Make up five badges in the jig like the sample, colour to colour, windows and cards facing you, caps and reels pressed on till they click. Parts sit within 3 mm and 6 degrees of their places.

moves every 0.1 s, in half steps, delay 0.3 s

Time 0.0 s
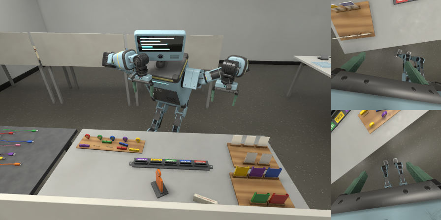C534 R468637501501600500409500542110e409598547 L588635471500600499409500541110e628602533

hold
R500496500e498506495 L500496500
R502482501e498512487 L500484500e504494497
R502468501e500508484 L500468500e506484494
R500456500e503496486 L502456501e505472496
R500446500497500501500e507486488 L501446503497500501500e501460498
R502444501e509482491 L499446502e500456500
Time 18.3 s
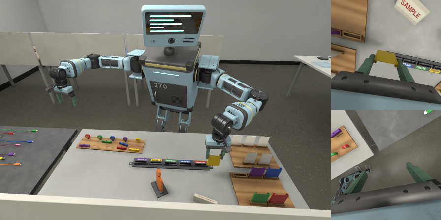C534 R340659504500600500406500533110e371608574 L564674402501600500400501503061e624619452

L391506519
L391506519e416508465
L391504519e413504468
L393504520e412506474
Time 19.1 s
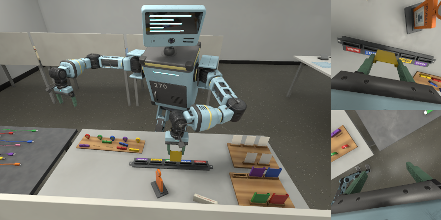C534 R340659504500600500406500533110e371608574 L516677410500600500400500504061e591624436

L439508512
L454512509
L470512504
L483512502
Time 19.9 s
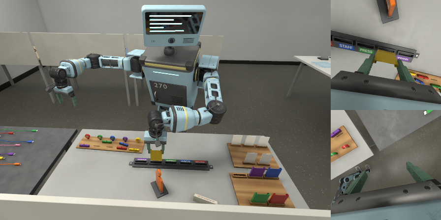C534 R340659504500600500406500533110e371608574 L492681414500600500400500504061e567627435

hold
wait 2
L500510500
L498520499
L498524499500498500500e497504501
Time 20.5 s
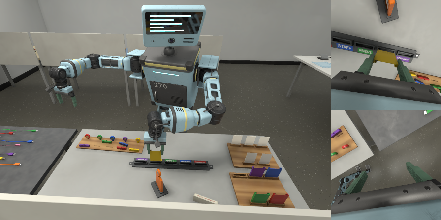C534 R340659504500600500406500533110e371608574 L492682415500600500400500504061e566628435

L500520500
L500518500
L500518500
L500514500
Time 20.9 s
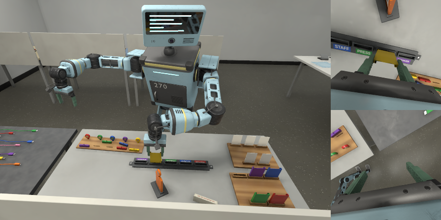C534 R340659504500600500406500533110e371608574 L492686414500600500400500503061e566629435

hold
L500502500
hold
hold
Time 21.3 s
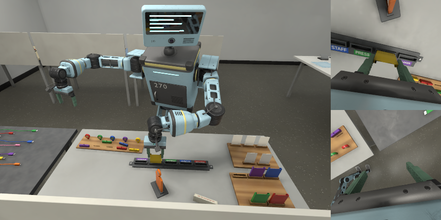C534 R340659504500600500406500533110e371608574 L492689414500600500400500503061e566630436

L500500500500500500510
L500500500500500500509
hold
hold
L500488500
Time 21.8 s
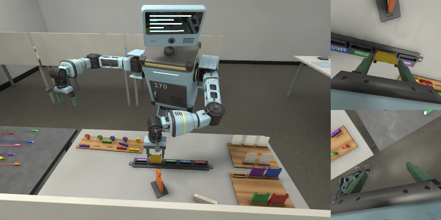C534 R340659504500600500406500533110e371608574 L492689414500600500400500503070e566630436

L500468500
L505450498
L513438493
L535446483497500501500
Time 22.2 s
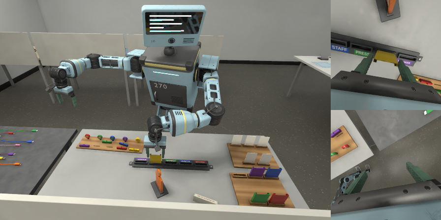C534 R340659504500600500406500533110e371608574 L492687414500600500400500503070e566630435

L568464469494500499500
L592482457494500499500e582482500
L601494451493500501500e588484506
L602500452490500501500
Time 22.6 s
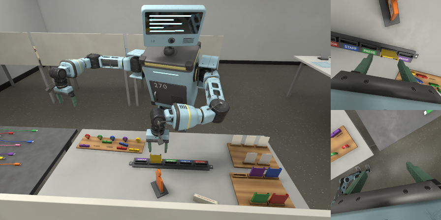C534 R340659504500600500406500533110e371608574 L497676412500600498400500503070e570625434

L601504453491500500500
L600502452491500500500
L601502451491500500500
L603502450490500501500e572490526
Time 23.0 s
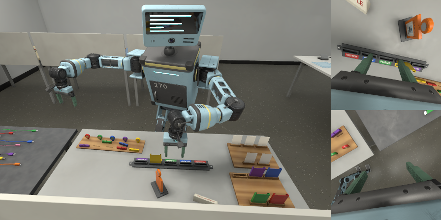C534 R340659504500600500406500533110e371608574 L519674402499600492400500503070e588622435

L602502452490500501500e569488529
L602502452489500499500e563490530
L601504453489500499500e555494528
L601502451488500500500e551494531
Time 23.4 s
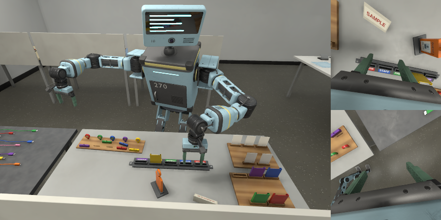C534 R340659504500600500406500533110e371608574 L542674391499599485400499503070e605621440

L601500451490500501500e545494530
L602500452490500501500e540492527
L602504452491500500500
L601500451489500499500
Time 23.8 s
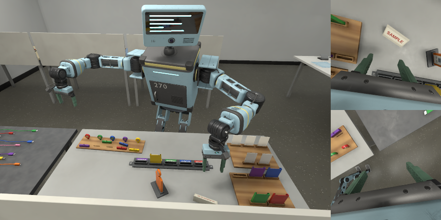C534 R340659504500600500406500533110e371608574 L564675381499597477400500504070e617619447

L600502452489500499500
L596502455491500500500
L589500455491500500500
L579504461493500501500
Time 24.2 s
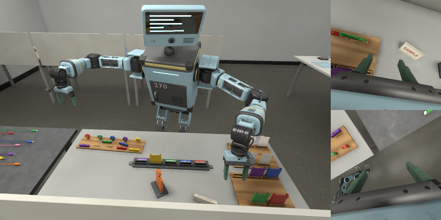C534 R340659504500600500406500533110e371608574 L586675370499595470400500504070e625618452

L569506467493500501500
L551508474
L535514483e495496497
L519516490498500499500e497498498
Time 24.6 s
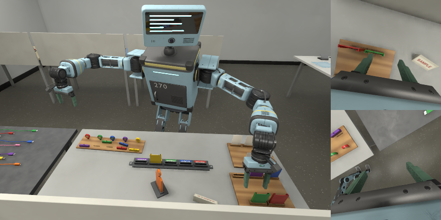C534 R340659504500600500406500533110e371608574 L605676361499594465400500504070e627619454

L509510496
L503508499
hold
hold
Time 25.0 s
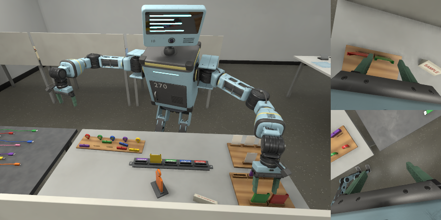C534 R340659504500600500406500533110e371608574 L612679358499593463400500504070e626619454

hold
L501508503
L503520504500498500500
L503534504
L500538500
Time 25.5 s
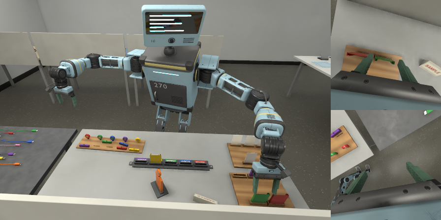C534 R340659504500600500406500533110e371608574 L612679358499593463400500504070e626619454

L498530499
L500518500
hold
hold
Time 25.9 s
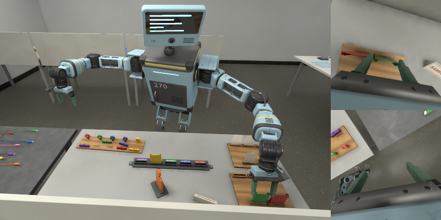C534 R340659504500600500406500533110e371608574 L612686358499593463400500503070e626622454

hold
L500500500500500500488
hold
hold
hold
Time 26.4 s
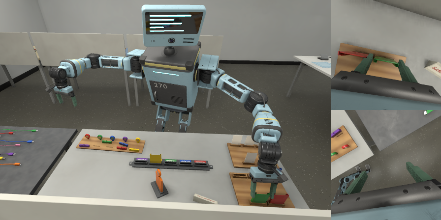C534 R340659504500600500406500533110e371608574 L612688358499593463400500503070e625623453

L500490500
L499470502500500500496
L486452508
L463444521
L438454534
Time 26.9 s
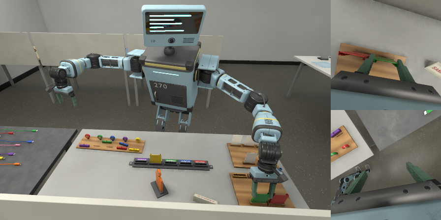C534 R340659504500600500406500533110e371608574 L612687359499593463400500503061e625622454

L417472546
L405490552e508492507
L403500556e502494501
L401502555
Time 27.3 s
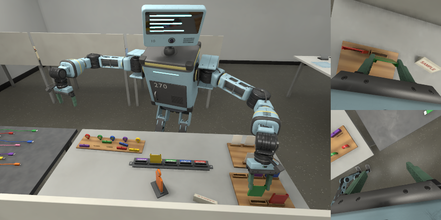C534 R340659504500600500406500533110e371608574 L605676363499593463400500503061e629619456

L401504555
L401504555
L401504555
L401504555e469508474
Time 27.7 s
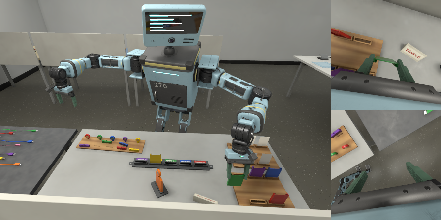C534 R340659504500600500406500533110e371607574 L584675374499593462400501503061e630618456

L404502554e464508471
L404502554e456512469
L401502555e448514466
L402504553e442516465
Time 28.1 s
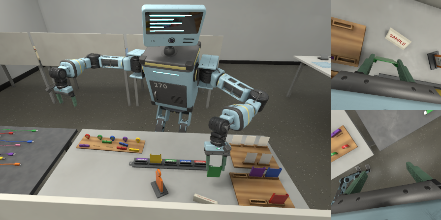C534 R340659504500600500406500533110e371608574 L562676386499593463400500503061e624620452

L405502552e436516467
L408502550e434516470
L417502546e435514473
L427508542e439514478
